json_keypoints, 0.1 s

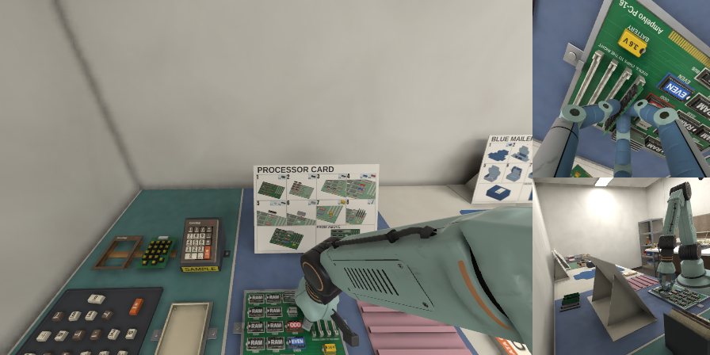R 289 85 34, 10 -3 -99, -1 100 -3, 4, tips 0 -10 145, 6 8 146, -7 8 144. Base. Camera 71 207 600, 83 -3 -56, -4 -100 0
{"arm": {"points": [277.5, 88.5, 153.2, 289.5, 72.9, 34.2, 289.3, 97.4, 33.5], "thumb": [0.0, -10.0, 145.2], "index": [6.4, 7.7, 146.1], "middle": [-7.4, 7.6, 144.1]}, "base": [0.0, 0.0, 0.000]}

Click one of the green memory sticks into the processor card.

{"arm": {"points": [277.5, 87.5, 153.4, 289.5, 73.1, 34.4, 289.3, 95.2, 33.7], "thumb": [0.0, -9.1, 144.7], "index": [5.4, 6.6, 145.4], "middle": [-5.6, 5.9, 143.0]}, "base": [0.1, 0.0, 0.000]}
